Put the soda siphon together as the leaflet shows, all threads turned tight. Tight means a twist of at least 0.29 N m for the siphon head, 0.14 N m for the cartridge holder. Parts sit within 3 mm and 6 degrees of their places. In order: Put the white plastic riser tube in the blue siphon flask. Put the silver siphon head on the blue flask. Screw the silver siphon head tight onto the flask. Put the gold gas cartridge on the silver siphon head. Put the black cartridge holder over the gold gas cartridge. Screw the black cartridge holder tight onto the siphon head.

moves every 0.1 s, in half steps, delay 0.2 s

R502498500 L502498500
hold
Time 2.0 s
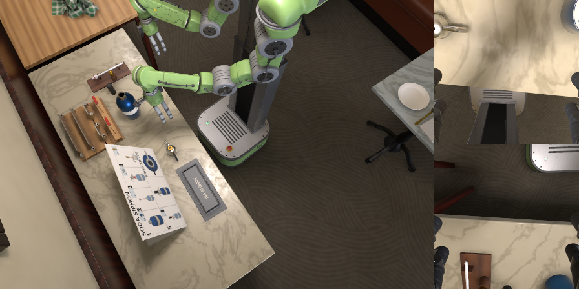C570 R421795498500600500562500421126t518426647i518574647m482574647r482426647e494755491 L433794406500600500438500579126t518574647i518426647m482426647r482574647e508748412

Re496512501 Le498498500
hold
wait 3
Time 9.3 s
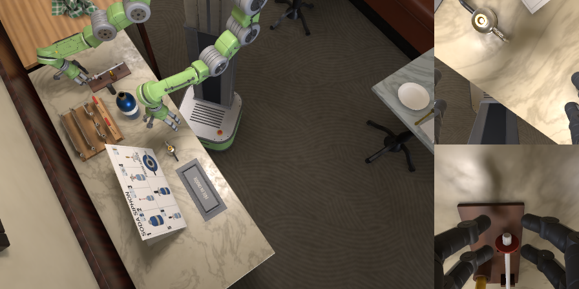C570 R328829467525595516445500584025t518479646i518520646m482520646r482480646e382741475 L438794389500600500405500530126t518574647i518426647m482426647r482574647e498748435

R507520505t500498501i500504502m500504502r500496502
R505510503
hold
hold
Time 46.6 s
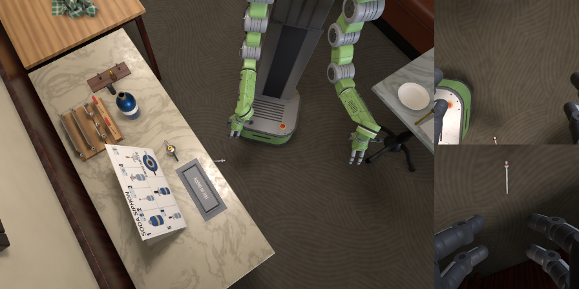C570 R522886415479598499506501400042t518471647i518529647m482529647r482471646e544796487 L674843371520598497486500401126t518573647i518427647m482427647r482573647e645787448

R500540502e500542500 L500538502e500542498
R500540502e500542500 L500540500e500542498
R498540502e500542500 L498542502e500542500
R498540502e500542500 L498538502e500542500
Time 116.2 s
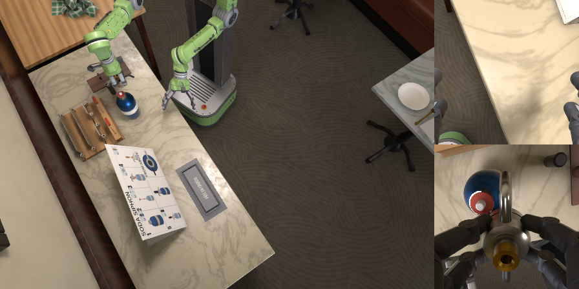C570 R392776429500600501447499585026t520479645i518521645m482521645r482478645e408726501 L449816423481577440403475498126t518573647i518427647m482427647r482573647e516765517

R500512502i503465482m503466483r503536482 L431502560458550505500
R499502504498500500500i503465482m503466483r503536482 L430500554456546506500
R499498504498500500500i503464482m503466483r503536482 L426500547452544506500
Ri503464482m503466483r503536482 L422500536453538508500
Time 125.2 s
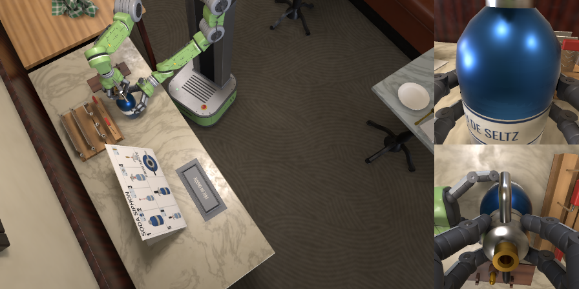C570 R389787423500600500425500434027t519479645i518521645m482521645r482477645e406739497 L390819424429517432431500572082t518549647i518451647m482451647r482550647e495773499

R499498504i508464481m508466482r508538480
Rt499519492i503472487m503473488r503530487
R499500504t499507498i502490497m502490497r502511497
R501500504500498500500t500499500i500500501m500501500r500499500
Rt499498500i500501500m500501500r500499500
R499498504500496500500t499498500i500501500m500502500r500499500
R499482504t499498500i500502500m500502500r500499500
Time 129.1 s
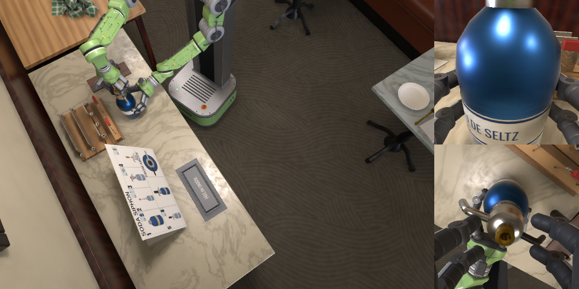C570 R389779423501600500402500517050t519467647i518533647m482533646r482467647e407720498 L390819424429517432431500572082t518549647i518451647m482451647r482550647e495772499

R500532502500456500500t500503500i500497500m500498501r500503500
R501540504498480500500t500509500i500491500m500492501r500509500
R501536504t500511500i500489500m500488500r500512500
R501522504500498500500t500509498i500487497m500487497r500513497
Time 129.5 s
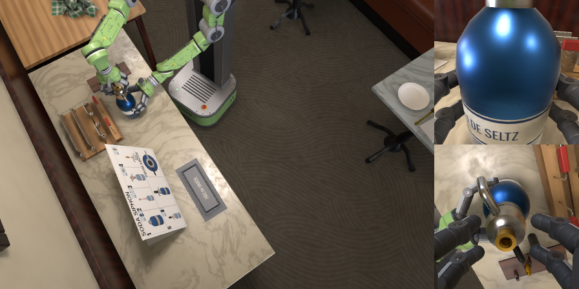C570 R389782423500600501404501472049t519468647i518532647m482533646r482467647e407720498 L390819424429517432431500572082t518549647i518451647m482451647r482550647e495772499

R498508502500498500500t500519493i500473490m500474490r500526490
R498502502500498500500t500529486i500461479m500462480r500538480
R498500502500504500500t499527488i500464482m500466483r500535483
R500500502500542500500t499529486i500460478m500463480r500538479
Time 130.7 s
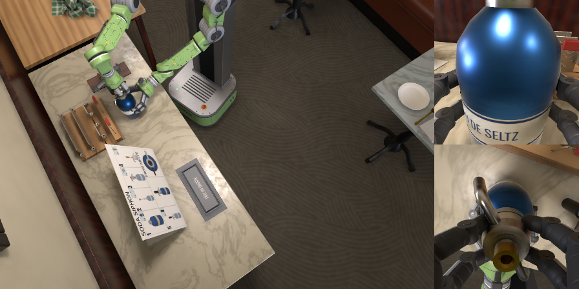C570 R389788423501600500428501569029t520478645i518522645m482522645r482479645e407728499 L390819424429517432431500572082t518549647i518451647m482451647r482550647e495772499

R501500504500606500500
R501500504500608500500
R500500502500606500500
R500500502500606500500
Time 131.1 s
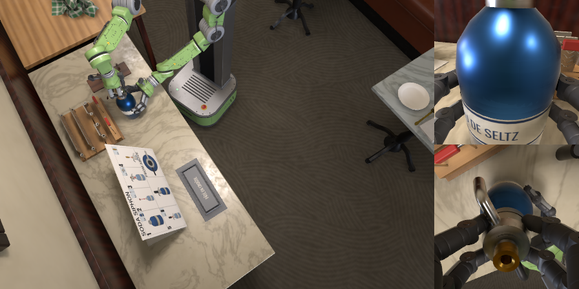C570 R389788423500600500497500600029t520478645i518522645m482522645r482479645e407731499 L390819424429517432431500572082t518550647i518451647m482451647r482550647e495772499

R501500504500606500500
R501500504500606500500
R501500504500606500500
R500500502500606500500
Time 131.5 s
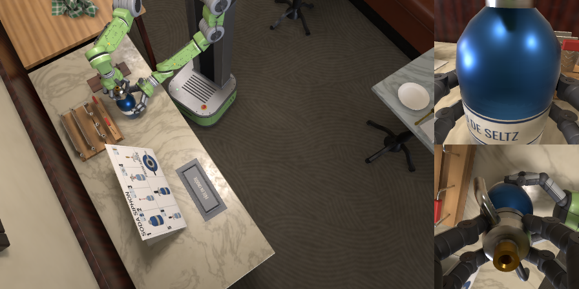C570 R389788423500600499576500565029t520478645i518522645m482522645r482479645e407734498 L390819424429517432431500572082t518550647i518451647m482451647r482550647e495772499

R500500502500606500500
R501500504500606500500
R501500504500606500500
R501500504500608500500
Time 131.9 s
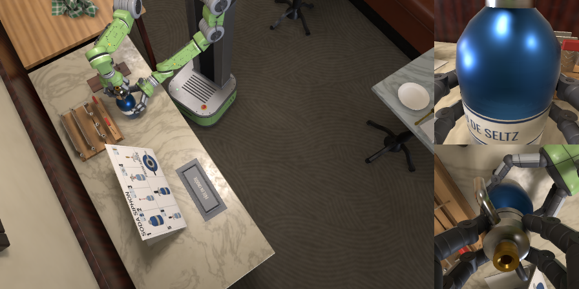C570 R389788423500600500600500502029t520478645i518522645m482522645r482479645e407735498 L390819424429517432431500572082t518549647i518451647m482451647r482550647e495772499

R501500504500608500500
R501500504500606500500
R500500502500606500500
R500500502500606500500i501457475m501460477r501541476
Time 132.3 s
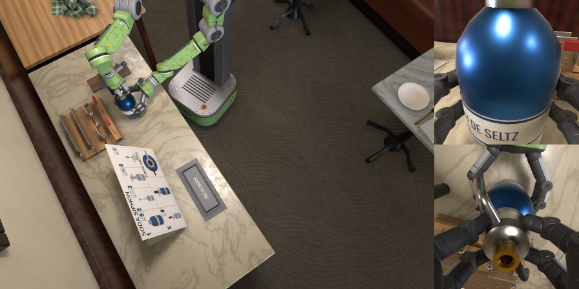C570 R389788423499600500572501430029t520478645i518522645m482522645r482479645e407737497 L390819424429517432431500572082t518549647i518451647m482451647r482550647e495772499

R501500504500606500500i501458475m501460477r501541476
R501500504500606498500i501458476m501460478r501541476
R500500502500600498500i501458475m501460477r501541476
R500498502500562500500i501457476m501460478r501541477
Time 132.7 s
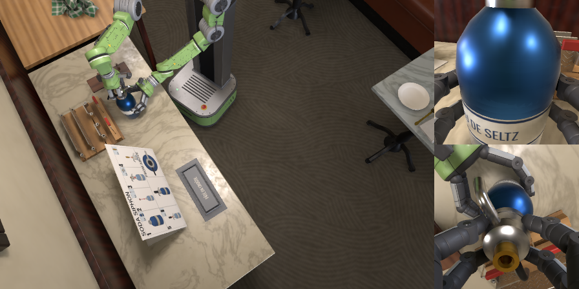C570 R389788423500600501502501400029t520478645i518522645m482522645r482479645e407738497 L390819424429517432431500572082t518549647i518451647m482451647r482550647e495772499

R500498502500522500500i501458476m501460478r501541477 L500498502
R500498502500504500500t498528487i501460479m502463481r501538480
Rt498522491i502467485m502470487r502531486
Rt499519493i501473489m501475490r501526489
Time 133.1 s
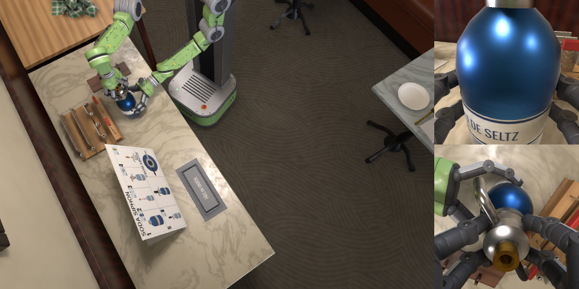C570 R389788423500600501456501410029t520478645i518522645m482522645r482479645e406738497 L390819424429517432431500572082t518549647i518451647m482451647r482550647e495772499

R500500502500498500500t499507498i500490497m500491497r500510497
Rt500500499i500500501m500499500r500501500
R500498502500498500500t500499500i500501500m500501500r500499500
R500496502500496500500t500499500i500501500m500501500r500499500
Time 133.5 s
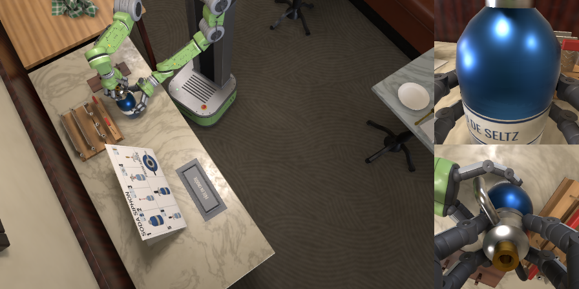C570 R389788423500600501456501410031t520476646i518523645m482523645r482477645e406738497 L390819424429517432431500572082t518549647i518451647m482451647r482550647e495772499

R500482502t500499500i500502500m500502500r500499500
R500466502500496500500t499495500i500506500m500506500r500494500
R500456502498488500500t499493500i500508500m500508500r500492500
R501458504500472500500
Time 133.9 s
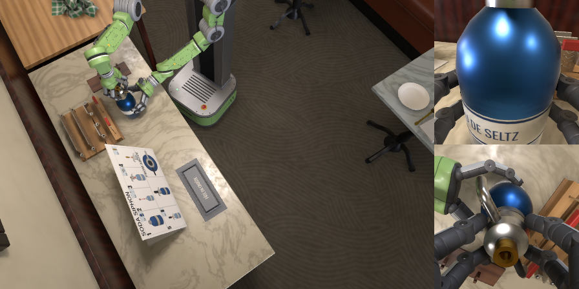C570 R389785423500600501458501409038t520473646i518527646m482526646r482474646e406737496 L390819424429517432431500572082t518549647i518451647m482451647r482550647e495772499

R501474504500440500500t499497501m500504501r500496501
R501490504500408500500i500501501
R501498504500392500500
R500498502500390500500
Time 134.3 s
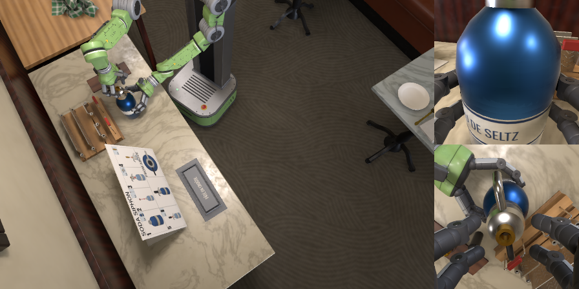C570 R389780423500600500489500401050t519467646i518533646m482533646r482467646e406735496 L390819424429517432431500572082t518549647i518451647m482451647r482550647e495772499

R502498502500390502500
R503500503500390502500
R503498503500388500500
R501498504500388500500
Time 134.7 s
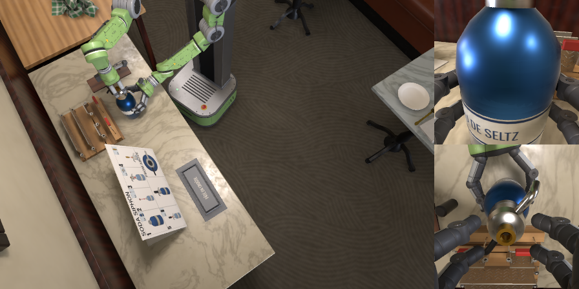C570 R389780423499600500572501431050t519467647i518533647m482533647r482467647e407733496 L390819424429517432431500572082t518549647i518451647m482451647r482550647e495772499

R501498504500390500500
R501498504500390500500
R501498504500390500500
R501500504500390500500e501482504 Le498502498
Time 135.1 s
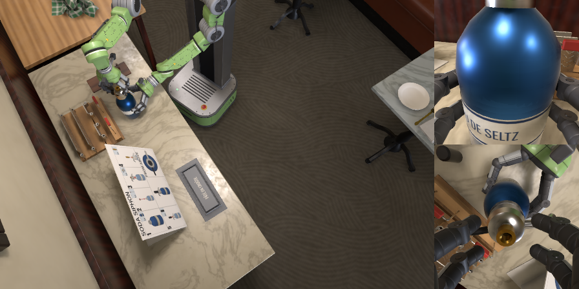C570 R389779423500600500600500506050t519467647i518533647m482533647r482467647e407731497 L390819424429517432431500572082t518549647i518451647m482451647r482550647e495772499

R501498504500390500500 Li499536494r499462494
R499498504500390500500
R499498504498390500500
R501498504498390500500
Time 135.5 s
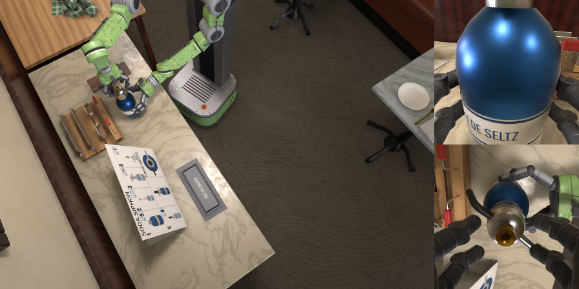C570 R389780423500600500571500570050t519467647i518533647m482533647r482467647e407728498 L390819424429517432431500572082t518549647i518451647m482451647r482550647e495772499

R501498504500390500500
R501500504500396500500
R499514504500424500500
R499532504500456500500t500503500i500497500m500497500r500503500
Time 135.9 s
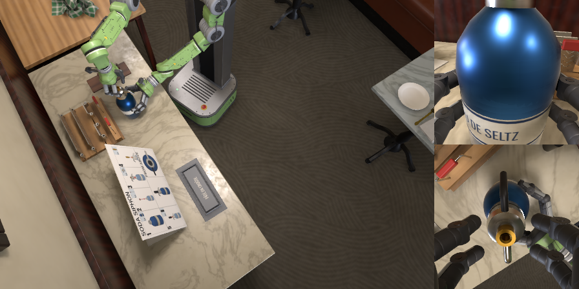C570 R389780423500600500498500600050t519467647i518533647m482533647r482467647e407726498 L390819424429517432431500572082t518549647i518451647m482451647r482550647e495772499

R501540504500480500500t500509500i500491500m500492500r500509500
R500536502t500506500i500495500m500495500r500505500
R500522502498498500500t500510497i500485496m500486496r500514496
R501508504498498500500t500520493i500471489m500471489r500529489
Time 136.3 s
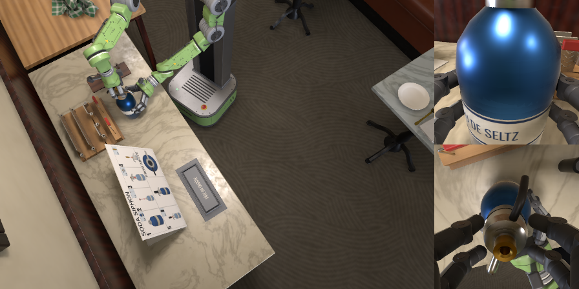C570 R389786423500600500469500595040t519472647i518528647m482529647r482472647e407726499 L390819424429517432431500572082t518549647i518451647m482451647r482550647e495772499

Rt500521492i500470487m500470488r500531487
R501498504500504500500t500520492i500470487
R501498504500542500500t499522491i500468486m500472488r500532486
R500498502500582500500t499523490i500466484m500470486r500534484
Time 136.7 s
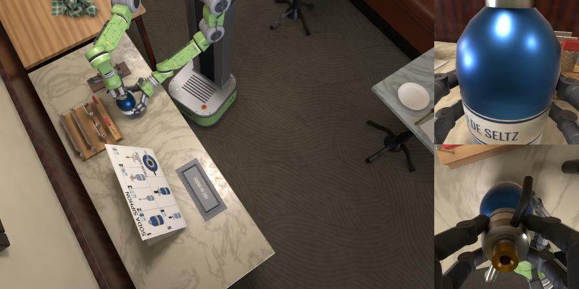C570 R389789423500600500469501595031t519477645i518523645m482521645r482476645e407728499 L390819424429517432431500572082t518549647i518451647m482451647r482550647e495772499

R500498502500602500500t499526488i500462480m500466483r500538481
R500498502500606500500t499529486i500458476m500462479r500542477
R500498502500606500500t499530485i500457475m500461478r500542476
R500498502500606500500
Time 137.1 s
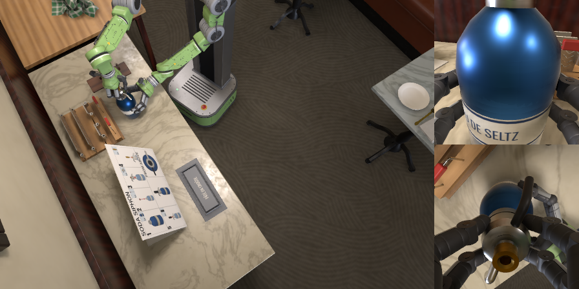C570 R389789423500600500526500597030t519477645i518523645m482521644r482477645e407730499 L390819424429517432431500572082t518549647i518451647m482451647r482550647e495772499

R500498502500606500500t499529486
R500498502500606500500
R501498504500604500500
R501498504500604500500
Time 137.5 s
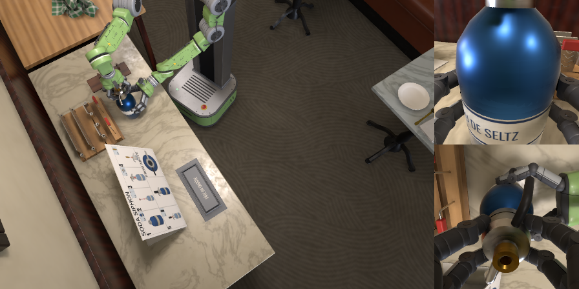C570 R389789423500600500587500550030t519478645i518523645m482521644r482478645e407733498 L390819424429517432431500572082t518549647i518451647m482451647r482550647e495772499

R501498504500606500500
R500498502500606500500
R498498502500606500500
R499498504500606500500
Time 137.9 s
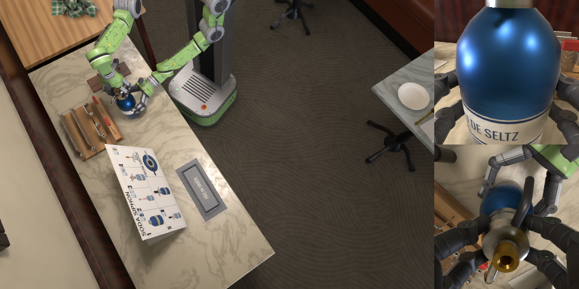C570 R389789423500600500597500475030t520478645i518523645m482521644r482478645e407735498 L390819424429517432431500572082t518549647i518451647m482451647r482550647e495772499

R501498504500606500500
R501498504500606500500
R501498504500606500500
R501498504500604500500
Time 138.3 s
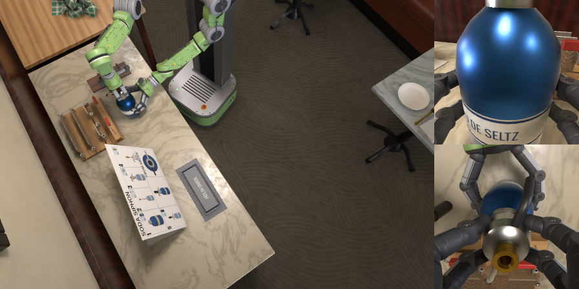C570 R389789423500600501551501414029t520478645i518523645m482521644r482478645e407736497 L390819424429517432431500572082t518549647i518451647m482451647r482550647e495772499

R501498504500604500500
R501498504500606500500
R501498504500606500500
R501498504500598500500
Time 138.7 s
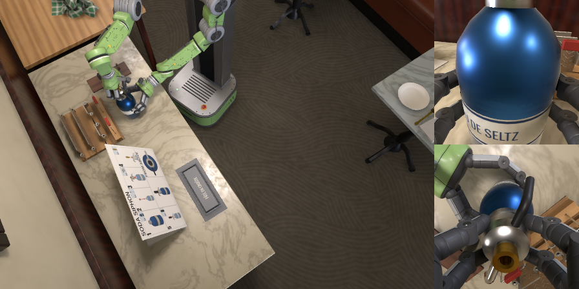C570 R389789423500600501476501403029t520478645i518523645m482521644r482478645e406738497 L390819424429517432431500572082t518549647i518451647m482451647r482550647e495772499

R501498504500562500500
R500498502500524500500
hold
hold
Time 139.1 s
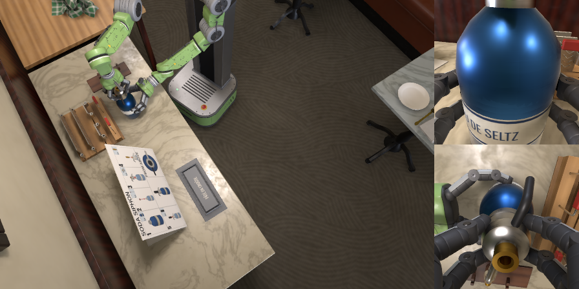C570 R389789423500600501427501431030t520478645i518523645m482521644r482478645e406739497 L390819424429517432431500572082t518549647i518451647m482451647r482550647e495772499

Rt499522490i501465483m501469485r501533484
R500498502500498500500t500508497i500487496m500489496r500512496
R500496502500496500500t500499500i500500501m500500501r500500501
R501492504t500499500i500501500m500501500r500499500
R501480504500498500500t500499500i500501500m500502500
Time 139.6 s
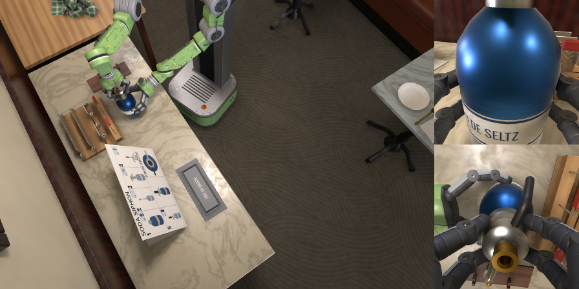C570 R389789423500600501428501431032t520476645i518524646m482522645r482476646e406738497 L390819424429517432431500572082t518549647i518451647m482451647r482550647e495772499

R500466502498496500500t500499499i500501499m500501499r500499499
R500456502498486500500t499495500i500504499m500506500r500494500
R501460506500472500500t499493501i500506500m500508501r500493501
R501474504502440500500r500494501
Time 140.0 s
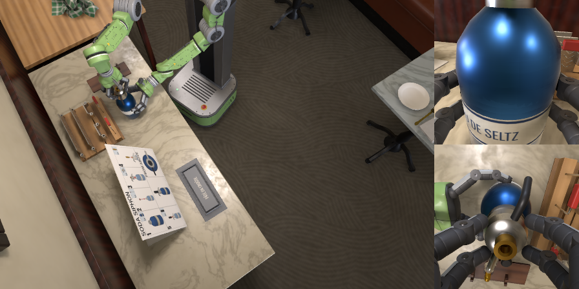C570 R389784423500600500430500429036t520474645i518526646m482524645r482475645e406738497 L390819424429517432431500572082t518549647i518451647m482451647r482550647e495772499

R500490502502410500500t499497501
R502496500500396500500i500502501m500502501
R502500502500392500500
R503500503500390500500r500499500e500484502 Le498502498
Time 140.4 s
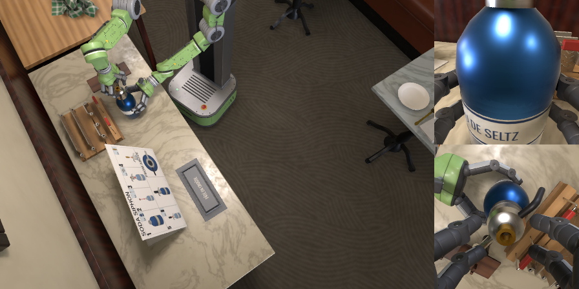C570 R389780423500600501473501404048t519468646i518532646m482531646r482468646e406735496 L390819424429517432431500572082t518549647i518451647m482451647r482550647e495772499

R503498503500390500500m500501500
R503496503500392500500
R501498504500392500500t500499500
R501498504500392500500
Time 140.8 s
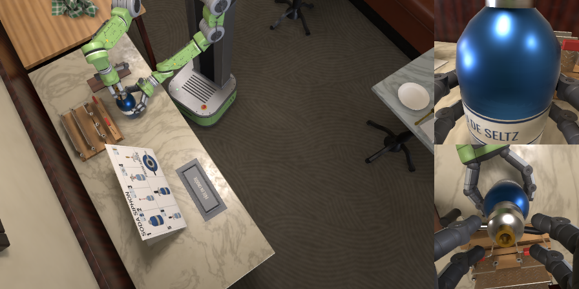C570 R389780423500600501559501420050t518468646i518533647m482533647r482467646e407731497 L390819424429517432431500572082t518549647i518451647m482451647r482550647e495773499

R501498504500390500500
R503500503500392500500
R503498503498392500500
R501498504498392500500
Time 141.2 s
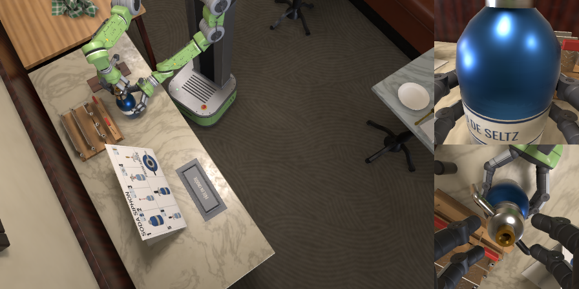C570 R389780423500600501597500477050t518467646i518533647m482533647r482467646e407730497 L390819424429517432431500572082t518549647i518451647m482451647r482550647e495773499

R501498504500392500500
R501498506500390500500
R501498506500390500500
R499500506500392500500e498480502
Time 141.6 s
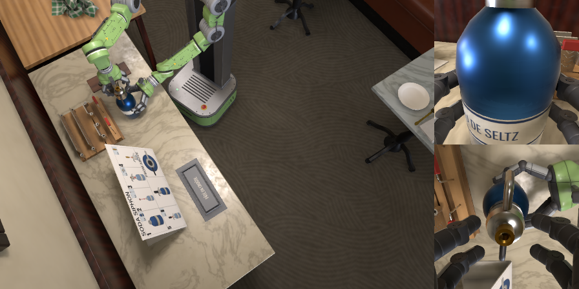C570 R390780423500600500578500563050t518467646i518533647m482533647r482467646e407727498 L390819424429517432431500572082t518549647i518451647m482451647r482550647e495773499

R499498504500392500500
R499498504498392500500
R499498504498392500500
R499498504500392500500
